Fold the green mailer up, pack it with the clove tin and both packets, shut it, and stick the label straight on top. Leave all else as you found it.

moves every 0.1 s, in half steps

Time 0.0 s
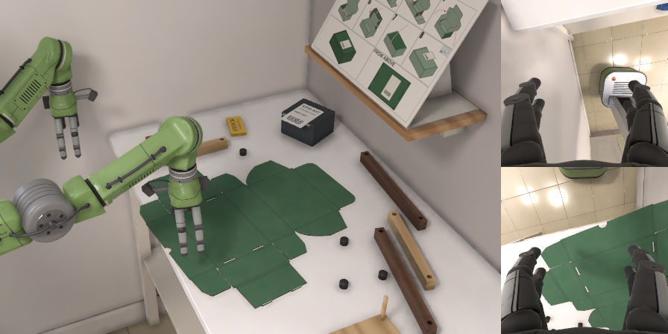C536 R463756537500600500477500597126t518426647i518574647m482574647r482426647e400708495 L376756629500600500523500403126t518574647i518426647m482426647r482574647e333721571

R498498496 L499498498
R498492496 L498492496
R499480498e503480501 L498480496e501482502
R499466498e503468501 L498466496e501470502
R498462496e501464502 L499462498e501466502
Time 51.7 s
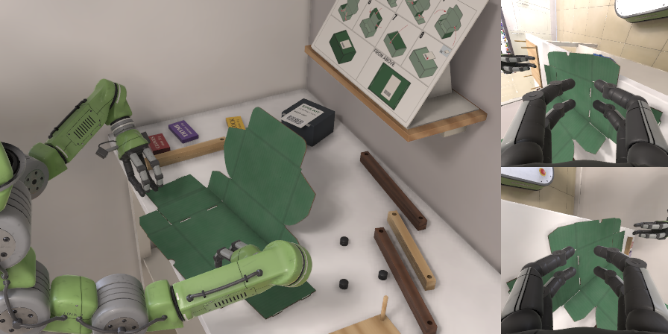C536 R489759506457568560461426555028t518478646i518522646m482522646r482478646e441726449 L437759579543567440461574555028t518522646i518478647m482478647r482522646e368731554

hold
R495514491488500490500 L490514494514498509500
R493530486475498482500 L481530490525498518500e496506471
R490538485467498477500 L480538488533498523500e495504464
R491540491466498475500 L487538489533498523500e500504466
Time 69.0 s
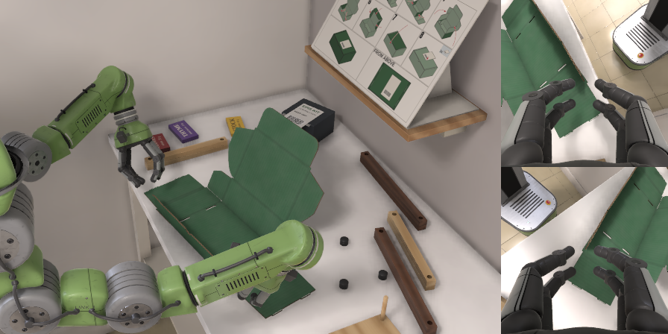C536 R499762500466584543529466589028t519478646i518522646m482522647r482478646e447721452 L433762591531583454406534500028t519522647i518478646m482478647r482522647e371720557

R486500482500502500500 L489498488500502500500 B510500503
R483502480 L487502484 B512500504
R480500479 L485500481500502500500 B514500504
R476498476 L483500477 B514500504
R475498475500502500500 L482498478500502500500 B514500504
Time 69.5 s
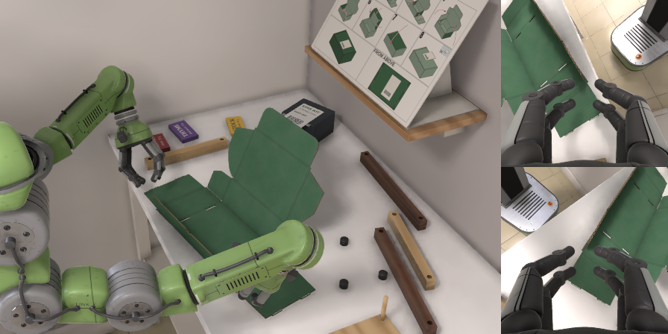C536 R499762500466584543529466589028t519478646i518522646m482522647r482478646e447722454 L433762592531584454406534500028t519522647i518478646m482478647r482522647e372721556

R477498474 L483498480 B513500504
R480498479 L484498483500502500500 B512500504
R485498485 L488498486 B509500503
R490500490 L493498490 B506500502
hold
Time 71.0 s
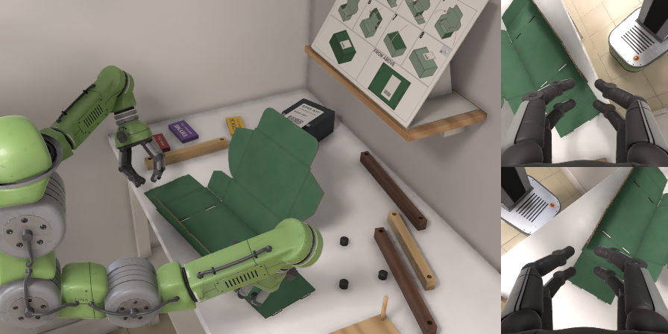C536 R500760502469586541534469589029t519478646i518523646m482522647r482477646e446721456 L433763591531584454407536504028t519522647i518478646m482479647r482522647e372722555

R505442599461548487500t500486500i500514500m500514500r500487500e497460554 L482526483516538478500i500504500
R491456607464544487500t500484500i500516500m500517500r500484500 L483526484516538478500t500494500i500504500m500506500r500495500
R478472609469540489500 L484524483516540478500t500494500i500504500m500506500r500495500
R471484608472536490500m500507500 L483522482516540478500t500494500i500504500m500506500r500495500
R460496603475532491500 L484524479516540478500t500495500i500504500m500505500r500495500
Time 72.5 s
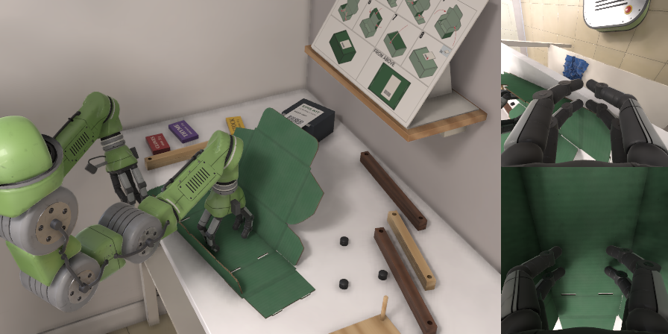C536 R484777552500600500581500559065t519459646i518540646m482540647r482460646e441717489 L425775583533584456450555567004t518510646i518490646m482491647r482510647e365736545

R499528498
R497526495
R497526495m500502500
Rt499500501i500501501m500502501r500500502
Rm500503501 L503500501
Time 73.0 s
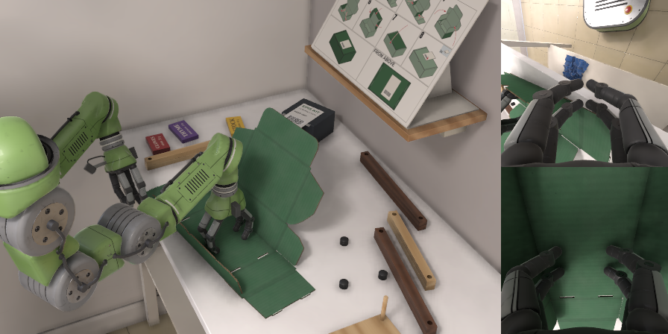C536 R485778553501600500581499559065t519459646i518540646m482539646r482458645e441717489 L425775583533584456450555567004t518510646i518490646m482491647r482510647e366736546

R497526495i500502501 L506500494497500499500
Rm500504501r500501502 L524502473488500490500
Ri500503501 L547506457478500484500e503504496
Rm500505501r500501502 L561504470479500486500
Ri500503501 L565500499488500490500
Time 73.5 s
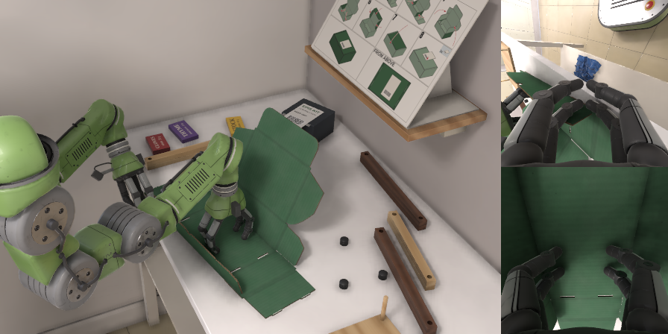C536 R485778553501600500581499559065t518459647i518540646m482539647r482459646e441717489 L433775576539575447455566560004t518510646i518490646m482491647r482510647e367737546

Rr500501502 L565494515493500495500m500499500
Ri500503501m500505500 L564490518493500495500
Ri500504501 L564488514494498494500
Rm500505500 L563490507494498494500
L563498496494500494500m500498500
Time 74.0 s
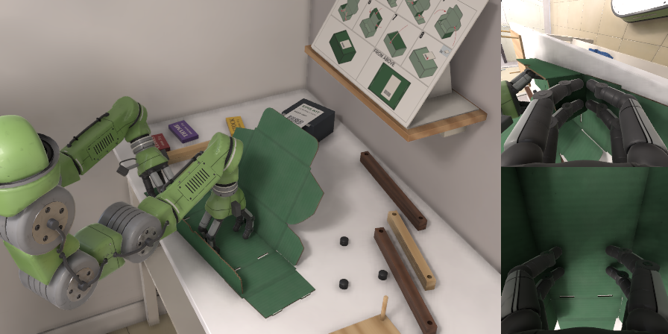C536 R485778553501600500581500559065t518459647i518540646m482543647r482458646e441717489 L449773580543570442459572556004t518510646i518490646m482492647r482510647e376735555

Ri500505501 L560506484495500496500
Rt500500499 L552506470496498497500
Rm500500501r500502502 L545502456
Ri500506501m500499501 L529504444i500498501m500501500
Rm500498500 L515506442m500501500
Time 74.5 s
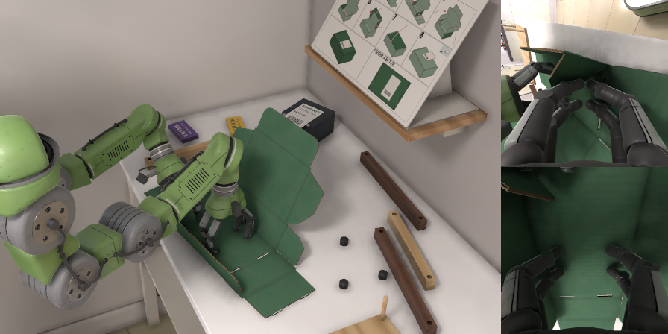C536 R485778553501600500581499559064t518459646i518539647m482544647r482458646e441717489 L462774571544567440460574554002t518510646i518492646m482490647r482510647e380735554

L506504460i500497501
Ri500507501m500497500 L502502490i500497501
Rr500503502 L499498523i500498501
Rm500497500 L495494550
L486494559i500501500
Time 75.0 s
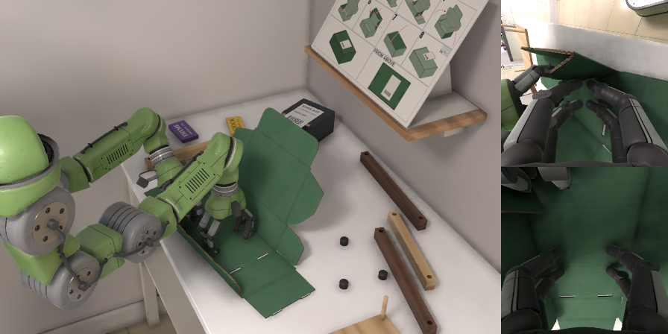C536 R485778553501600500581500559065t518459646i518540647m482543647r482458647e441717489 L462774571545567440460574554005t518510646i518489647m482491647r482510647e380735554

Ri500507501m500497500 L473498560501500502500
Ri500508501m500497500 L456500557507500505500
L449498561514500509500
L460496569523500508500
L482496577531500506500
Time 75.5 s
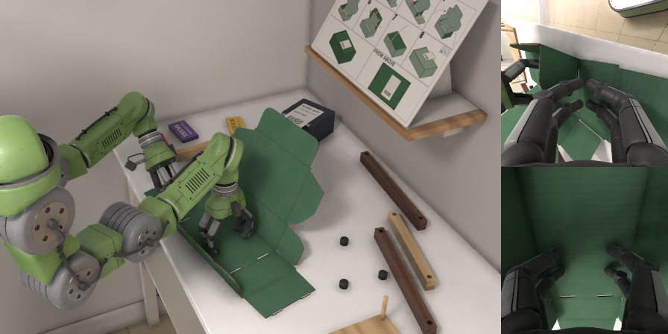C536 R485778553501600500581500559065t518459646i518540647m482540647r482459647e441717489 L451773587542574447457568560004t518510646i518490647m482491647r482510647e379732560

L509496581534498500500
Ri500508500r500503501 L530496582535498493500
L552496581528498489500
Rm500500499 L569500579520498487500
L585502575513498486500
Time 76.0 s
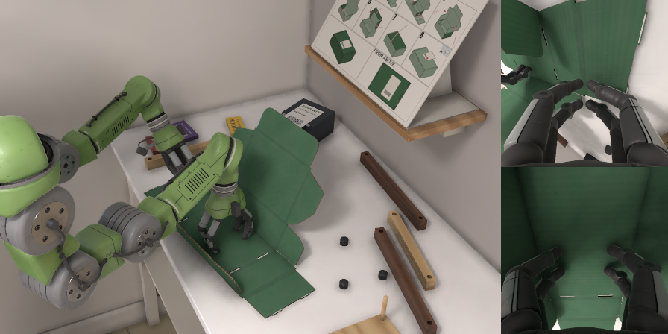C536 R485778553501600500581499559067t518459646i518542646m482540646r482459646e441717489 L460773609547582467460553574004t518510646i518490647m482491646r482510647e385728569

L590504563509498486500
Rm500501501r500503502 L589504532501502484500
L579506499495504482500
Ri500507501 L550506467489506483500
Ri500506501m500501500 L517504443485504485500
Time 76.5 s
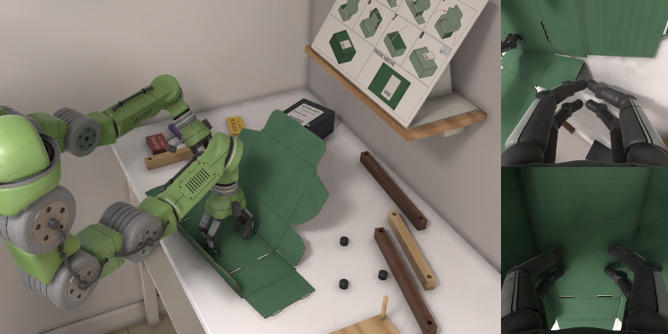C536 R485778553501600499581500559068t518459646i518543646m482540646r482458646e441717489 L478773616556575464470559575000t518511647i518499643m482491647r482510647e396718578

Rm500501500 L491504432486502494500i500490504
Ri500504501 L476502433486502503500i500484507
Rm500501500 L478494433482502509500i500478510
Ri500501501 L479494430476502515500i500475511
Ri500499501 L486494431476502515500i500473511m500499500
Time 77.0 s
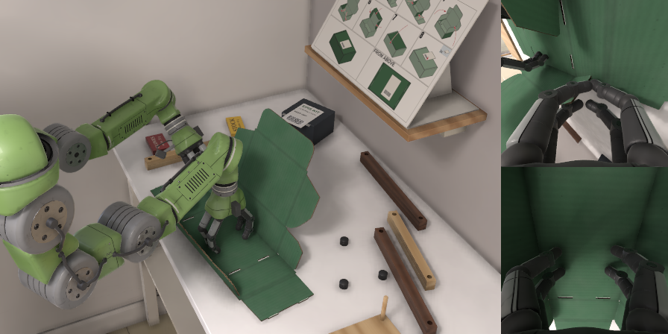C536 R485778553501600500580499559073t518459646i518548647m482541646r482460646e442717489 L472771602553570453469568566000t518513648i518502640m482491646r482510647e390725572

Ri500496501 L491502432477502512500i500472511e496516480
Ri500495501 L499512435479502511500i500475509e500518479
Ri500493501r500501502 L507520440481500512500i500486504
Rt500500501i500493501r500501502 L517510443486500512500i500495501
Ri500492501 L530504446491500509500i500511497
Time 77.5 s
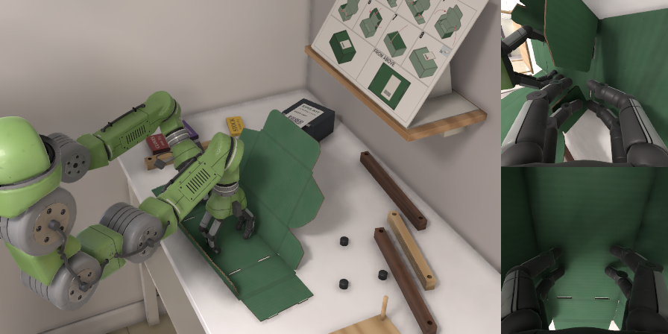C536 R485778553501600500581499559071t518459646i518546647m482541646r482459646e442717489 L472773586545567442461574555021t518510646i518473652m482491646r482510647e391728566

L544504454i500516495
Ri500491500 L548510468i500515496m500499501
Rt500501499i500496500m500498500r500504501 L534508482
Rt500507499i500490499m500490499r500510499 Li500504499
Rt500512498i500483498m500483498r500517498 Lm500498501
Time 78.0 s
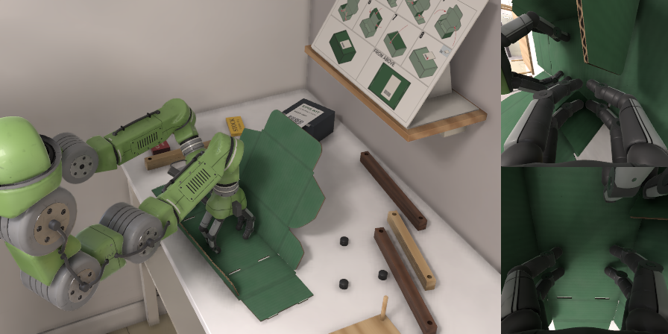C536 R485778553501600500581499559069t518461646i518546646m482539646r482459646e441717489 L480774579544567440460574554005t518510646i518490647m482491646r482510647e396727565

Rt500498500i500494500m500502500r500500501 L500500500
Ri500495501m500508501 Lm500498501
Rt501492501i500498501
Rt501493501m500509501r500497502
Rt500494501m500508501r500497502
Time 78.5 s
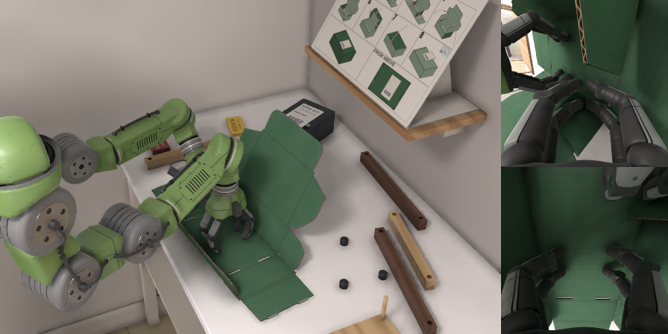C536 R485778553501600500581499559063t519461646i518539646m482537646r482460645e441717489 L480774579544567441460574554004t518510646i518490647m482491647r482510647e395727565

Rt500494501i500500501m500508501 L502500499
Ri500501501r500497502 L504502500
Rm500507501
Rr500496502
Ri500502501m500506500
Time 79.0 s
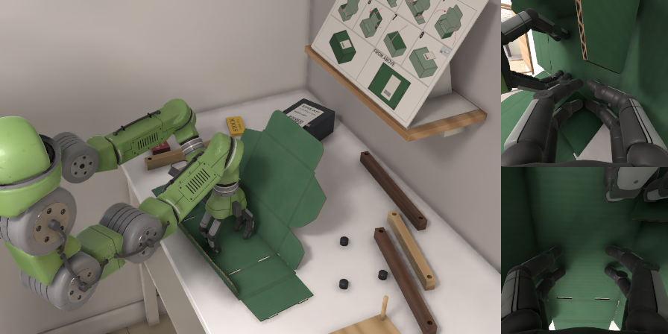C536 R485778553501600500581499559065t519458647i518539646m482541647r482460646e441717489 L480774579544567441460574554004t518510646i518490647m482490647r482510647e396727565

hold
Ri500503501r500495502 L487496505m500499500
L467490515
Rm500500501 L453490527501500497500
Rt500499500i500504501m500497500 L453494539503500496500
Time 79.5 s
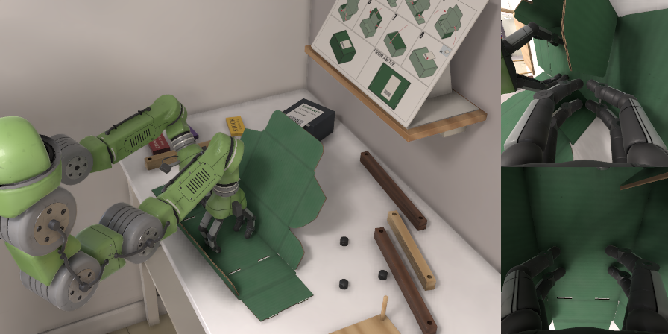C536 R485778553501600500581499559067t519456647i518539647m482546647r482460646e441717489 L473772583545567441461574554004t518510646i518490647m482490647r482510647e392728565

Rm500495500r500494502 L455498551507500496500
Ri500505501 L458500565514500497500m500501500
Rt500501500m500496500 L455500560515492508500t500506500i500494500m500495500r500506500
Rr500493503 L449496541508474528500t500511500i500488500m500489500r500511500
Rt500502500i500506501 L450490517495456546500t500514500i500485500m500486500r500514500
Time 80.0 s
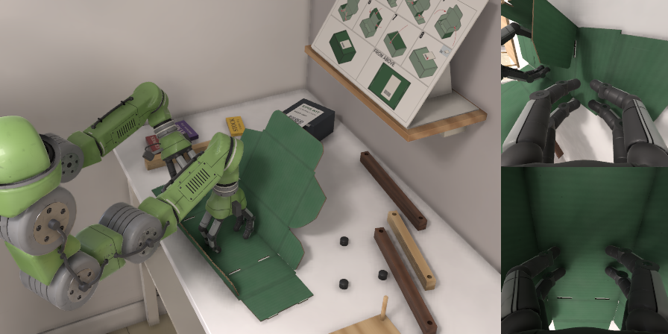C536 R485778553501600500581499559066t519457647i518539647m482541647r482460646e441717489 L461772597544576452447565555018t518518646i518484647m482484647r482516647e386728567

Rm500498500 L458486502481442553500r500511500
Rt500502500i500506501m500499500r500492502 L466484495473434555500
Ri500506501m500501500r500491502 L470486495470432554500
Rm500501500 L476486501471430552500
Ri500507501r500490502 L481490508473426548500
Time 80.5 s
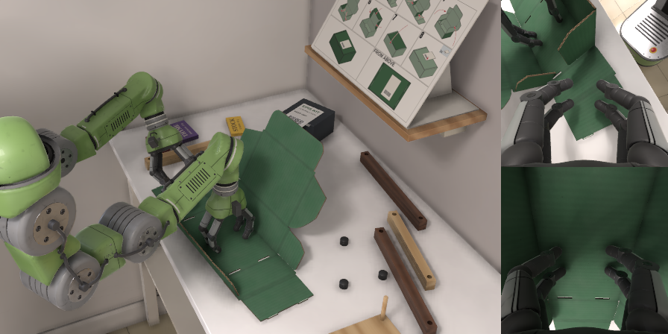C536 R485778553501600500581499559064t519459647i518539647m482541647r482461647e442717489 L452768597533584456406535495034t518525646i518475647m482475647r482525647e384723564

L487490514477422546500
L491492516478422543500
Ri500508501r500489502 L490492519477422542500e502480508
Ri500508500e496516493 L489492522477420542500e500480509
L485492524477420542500
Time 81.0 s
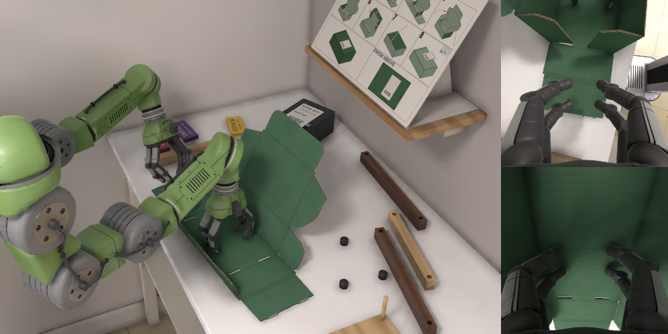C536 R485778553501600500580500559065t519459647i518540647m482541647r482461647e442717489 L449766602529587460429492430034t518525646i518475647m482475647r482525647e384717565

Ri500509500r500488501 L482490525478420539500
L482492525477418537500
L483494523477418537500
Ri500505501 L485500519477418537500i500502499m500503499r500498499
L490510515478418536500t500491498i500514496m500514496r500487496
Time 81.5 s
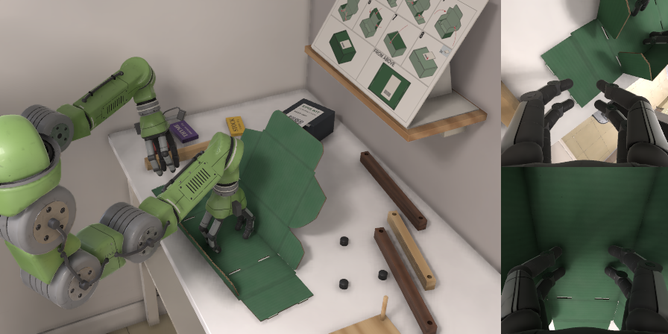C536 R485778553501600500580499559068t519459647i518544646m482541647r482460646e442717490 L444765608528588462500461408033t518525646i518476646m482477647r482524646e383710568

Ri500503501r500488502 L494520510478418536500t500498500i500502500m500502500r500498500e499496503
L497528506480418535500t500492498i500511497m500511497r500490497
L499524503485436528500t500502501i500496502m500495502r500504502
Ri500502500r500487501 L500512500492466515500i500496501
Li500494502
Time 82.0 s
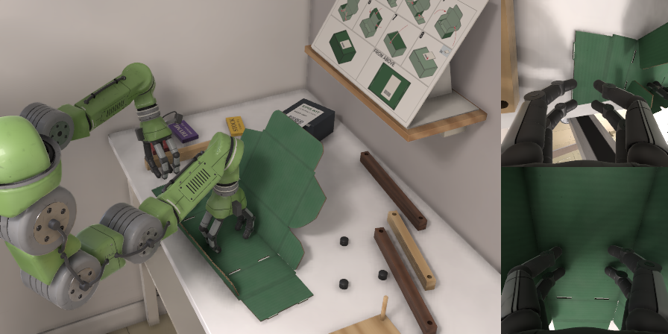C536 R485778553501600500580499559068t519459647i518543647m482541647r482460646e442717489 L443770610526590465554456428025t518521646i518480646m482480646r482520646e383708568

Ri500502501
Ri500501501
Re495512491 L509508500506504503500e509512500
Ri500500501 L525522505516510509500
Rr500487502 L534530505518512513500
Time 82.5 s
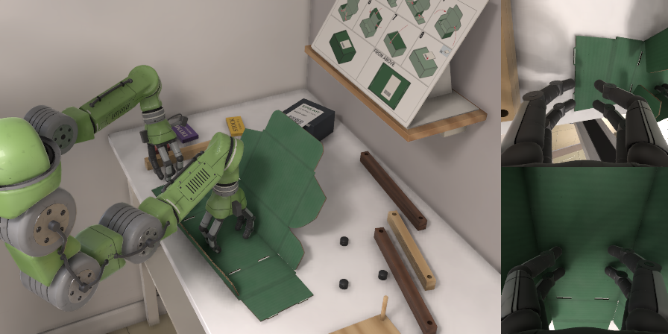C536 R485778553501600500580499559068t519459647i518543647m482541647r482460646e442717489 L446773611521593470552464423028t518522646i518478647m482478647r482521646e385710568

L529530503515508510500
L519522497509504504500
Ri500499500 L511512492
Rr500487501 L506504490
L505500488
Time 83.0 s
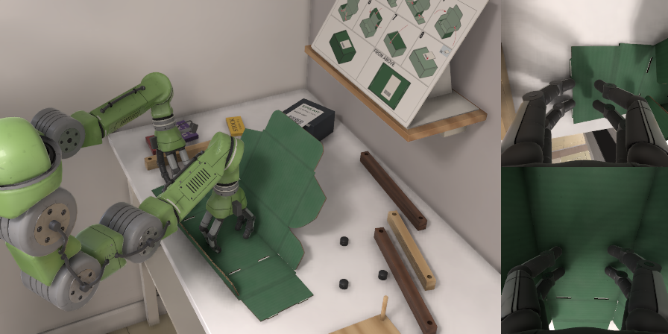C536 R485778553501600500580499559068t519459647i518543647m482541647r482459646e442717489 L450777610517595475551469420028t518522646i518478647m482477647r482521646e389712568

L505500488
hold
Ri500498501 L503500494497500499500m500503499
L503494494494500497500
Ri500497501 L502488495487500493500i500504499m500505498
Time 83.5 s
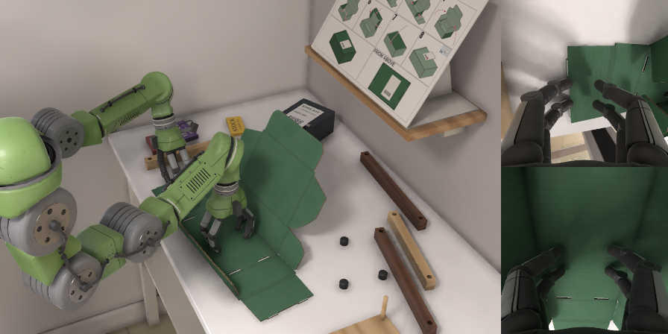C536 R485778553501600500580499559067t519459647i518542647m482541647r482459646e442717489 L450776609518594473551467420032t518522646i518474647m482474647r482521646e389711567

Ri500497500 L499480498480500488500
L499474498474500485500i500507498m500507498
Rt500500499i500497500 L501470497470500482500m500508498
L503468494466500479500i500508498m500509498
L505464488466500479500i500509498m500510498
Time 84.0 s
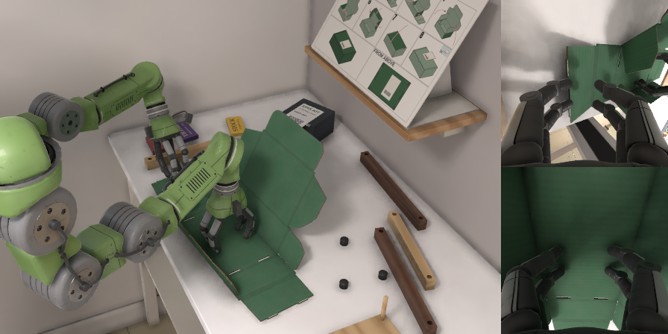C536 R486778553501600500580499560067t519459646i518542646m482541647r482459646e442717489 L450768609531582452544443431032t518522646i518474647m482474647r482521646e388706575

Ri500496500 L511466478470498477500i500510498m500511498
Rt500500501 L518470466475494475500
Rr500487502 L524478456487488475500i500507499
L529486448504480478500m500503501
L528490447517474480500i500498501m500497503
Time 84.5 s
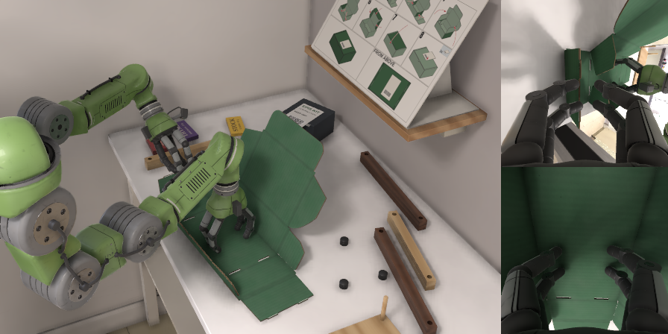C536 R485778553501600500580500560066t519459647i518541646m482541647r482459646e442717489 L455760601551570450538430440022t518522646i518484645m482491641r482521646e383706571

Ri500496501 L524494451522472482500i500495501m500491505
L524500456524472481500i500494501m500487506
L525506457524474481500m500485506
L528516455523478483500m500483506
Rr500486501 L530526455519484488500i500499501m500484505
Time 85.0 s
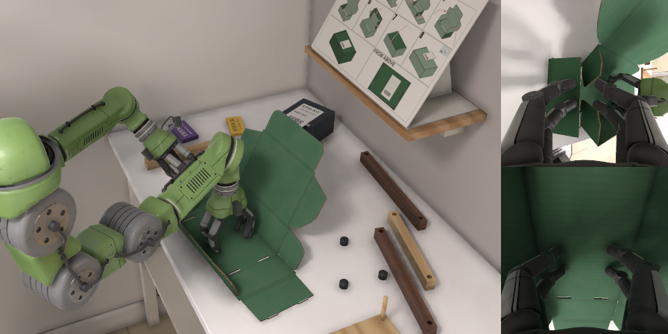C536 R485778553501600500580499559066t519459647i518541647m482541647r482459647e442717490 L462762591569569478542437435027t518522646i518479646m482478648r482521646e371716547

L524524465512492493500m500490502
L513514482
L501498502m500497500
Ri500497500 L489486517499500498500m500499500
L478480532m500501499
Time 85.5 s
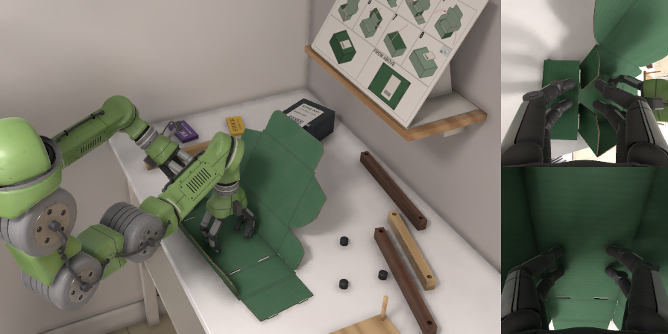C536 R486778553501600500580499559065t519459647i518540647m482541647r482459647e442717490 L463762590571568482542439433028t518522646i518478647m482472649r482521646e368718543

L472480545m500502499
L466486555m500503499
L461496559501500502500m500503499
Ri500498500 L460500562505500504500m500503499
Rr500487501 L460498562510498506500m500503499
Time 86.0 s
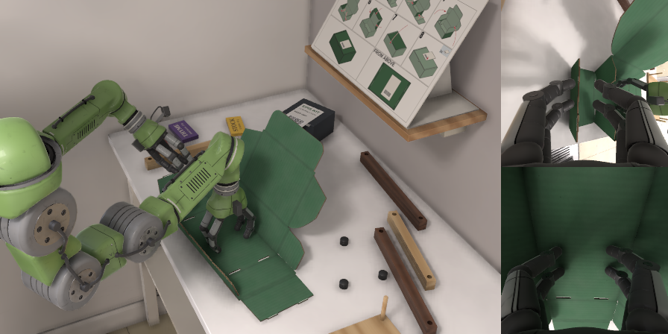C536 R486778553501600500580499559065t519459647i518540647m482541647r482459647e442717490 L454760605570569483543440432028t518522646i518478647m482476647r482521646e369716549

L469496548510498506500
L484498525
hold
Ri500498500
hold
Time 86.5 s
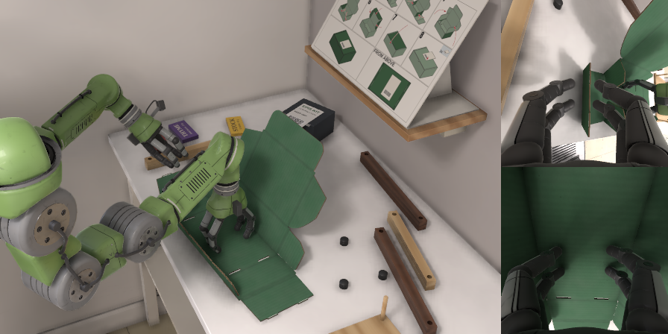C536 R486778553501600500580500559065t519459647i518541646m482541647r482459646e442717490 L450760610569572486545444430028t518522646i518478647m482477647r482521646e369715552

Ri500499500
R493522490t500503500i500496500m500497500r500496501 L502498495503504501500t500503500i500497500m500498500r500503500
R498500488501508502500t500505499i500495500m500495500r500503500 L506492486513526507500t500509500i500491500m500492500r500509500e513502511
R504468486501514502500t500505500r500505500 L512482471524550515500t500514500i500486500m500487500r500514500e527498522
R508426489t500505500i500495500m500495500r500505500 L518476461529562516500t500516500i500484500m500484500r500517500
R505396493t500505500i500495500m500495500r500505500 L519476451531566515500m500488500
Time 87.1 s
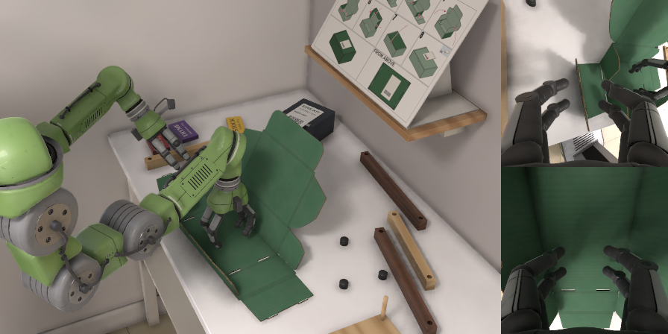C536 R486771552500600500584500554056t519464647i518536646m482537647r482462647e442714489 L453757605557579478526458413053t518535647i518466647m482466647r482534647e373714555

R506396481504494498500t500505500i500495500m500495500r500505500 L523476440529566516500
R513408468508484498500t500505500i500495500m500495500r500505500 L530474432529564516500
R526438446512470498500t500505500i500495500m500495500r500505500 L537474424530564518500
R538470426517456498500t500505500i500495500m500495500r500505500 L541480419532564517500i500499500
R540490413519450497500t500505500i500495500m500495500r500505500 L549486417530564518500
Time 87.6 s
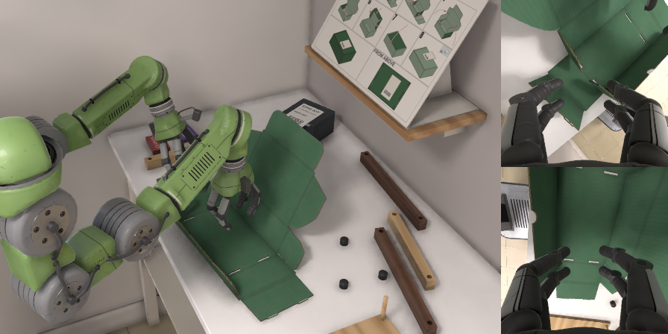C536 R491752542501600509571493570041t519472647i518529646m482530647r482469647e441710480 L460752588530592476474484405065t518541646i518460647m482460647r482541647e384708553

R539496411520450496500t500505500i500495500m500495500r500505500 L557494415530564518500
R531498413520450496500t500505500i500495500m500495500r500505500 L562498415529564516500
R520502415520448494500t500505500i500495500m500495500r500505500 L562502417529564516500
R507506410520448494500t500505500i500495500m500495500r500505500 L565506418529562516500
R494510408519450497500t500505500i500495500m500495500r500505500 L563516422528558515500
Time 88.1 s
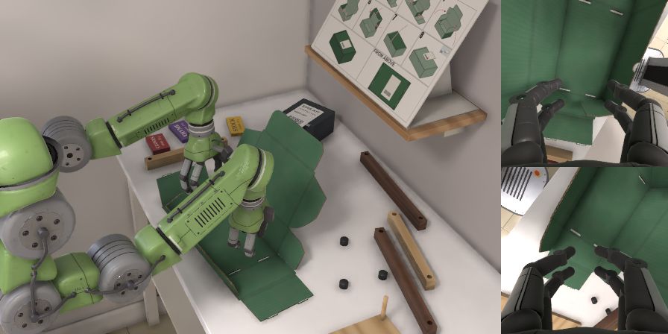C536 R498752520497596528533475591026t519480647i518522646m482523647r482476647e438717464 L476752567505600492427498432066t518541646i518459647m482459647r482541646e402704545

R485516408519450497500t500505500i500495500m500495500r500505500e477534453 L538552448518538509500e539500475
R479522414520450494500t500505500i500495500m500495500r500505500 L514586479508516502500
R473534424520448494500t500505500i500495500m500495500r500505500 L499604498
R471542436519448497500t500505500i500495500m500495500r500505500 L496598505
R473554453519448497500t500504500i500495500m500495500r500505500 L496576505
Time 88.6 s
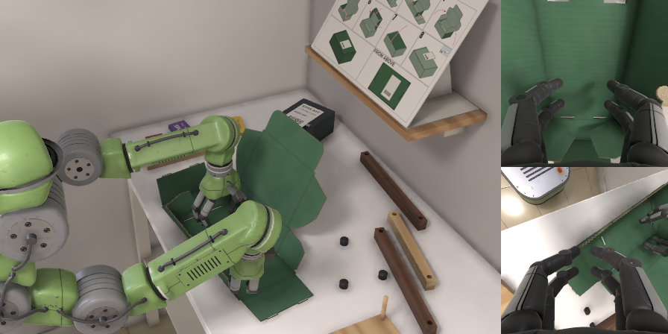C536 R493758499486590541489457590011t519488647i518515646m482516647r482483647e431725453 L481772560499600501416499446066t518541646i518459647m482459647r482541646e407710541

R476566467519450497500i500495500m500495500r500505500 L497550504
R478574480518450495500i500496500m500495500r500506500 L498534501
R479572486518454495500t500506498i500492497m500491497r500509497 L496528502499500498500
R487546493512470496500t500518491i500476487m500476487r500524487 L493528499
Rt500499500i500500501m500500501r500501500 L493528499i500498500m500499500r500499501
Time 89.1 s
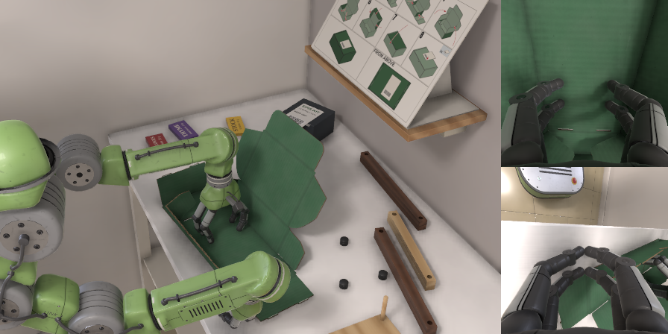C536 R487775494471583547455445570000t519494645i518506644m482506644r482494644e431732451 L481778561501600501416501446064t518541646i518461646m482459646r482542646e407713541

R502502504m500504502 Li500497500
Ri500504502r500496502
R497500506501500502500i500502501r500498501 Lt501500501r500498502
R484504533512500510500 Li500496501
R474506561522500516500
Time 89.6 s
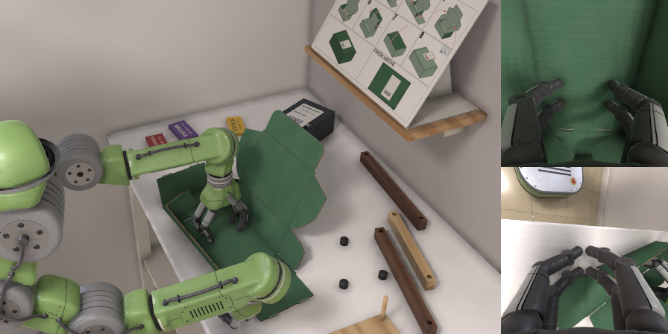C536 R486775496469581549456442568003t519490646i518510647m482509646r482490646e431733451 L481778561500600500416500446065t518541647i518460646m482459646r482542646e407712541

R493504567521500514500 Li500496501m500499501r500498502
R522500559514500509500
R540492554509500504500 Lt500501500i500496501m500499501
R541486551506502503500 Li500495501
R535484554507502505500 Lr500498502
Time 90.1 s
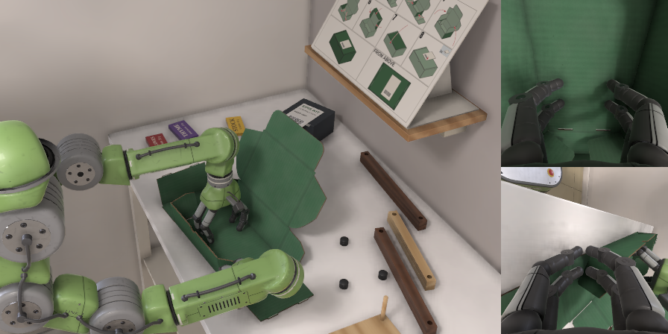C536 R490774512462572558461431560004t519490646i518510647m482509646r482490647e440733455 L481778561500600501416500446065t519541647i518460646m482460647r482542646e407712541

R528488557509502504500m500501501 Lm500498501
R519498562508500502500
R509508561506500503500 Li500494501
R493506560
R476502558
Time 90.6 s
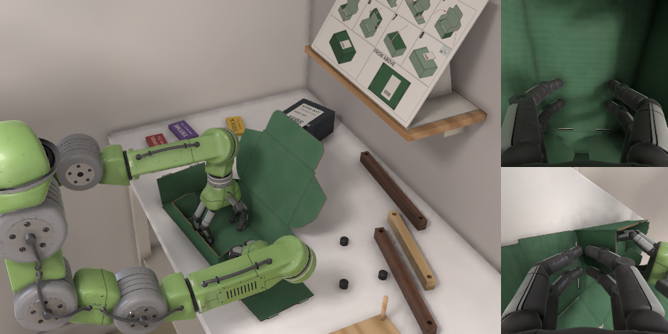C536 R494773527459567562464425556001t519490646i518508646m482509647r482490647e447732461 L481778561500600501416500446065t519541647i518460646m482460647r482542646e407712541

R458504549
R450508538 Li500493501m500497500r500497502
R466506521i500503501
R491502505
R522498491
